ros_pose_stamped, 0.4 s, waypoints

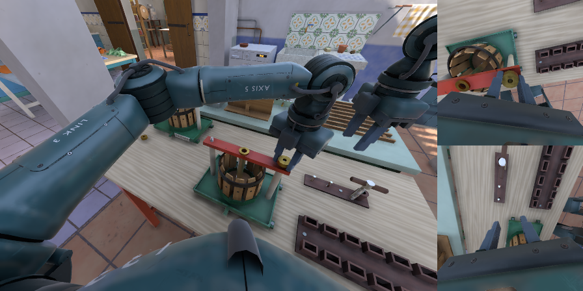R 433 -297 270, 0 -1 -100, -100 0 0, 44. L 382 -129 218, 0 1 -100, -72 -70 -1, 30. Base. Head 7 43. Camera 111 11 508, 73 9 -68, 12 -99 0
right_pose: {position: {x: 0.4326, y: -0.2967, z: 0.2704}, orientation: {x: 0.707, y: -0.707, z: 0.005, w: 0.006}}
right_gripper: {position: 0.0438}
left_pose: {position: {x: 0.3819, y: -0.1287, z: 0.2177}, orientation: {x: -0.922, y: 0.388, z: 0.001, w: 0.005}}
left_gripper: {position: 0.0305}
base: {forward: 0.0000, left: 0.0000, turn_left: 0.000}
head: {pan: 0.123, tilt: 0.749}

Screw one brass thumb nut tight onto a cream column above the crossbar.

right_pose: {position: {x: 0.4327, y: -0.2971, z: 0.2701}, orientation: {x: 0.707, y: -0.707, z: 0.005, w: 0.005}}
left_pose: {position: {x: 0.3819, y: -0.1301, z: 0.2178}, orientation: {x: -0.831, y: 0.556, z: 0.005, w: 0.005}}
left_gripper: {position: 0.0455}
base: {forward: 0.0001, left: 0.0002, turn_left: 0.000}
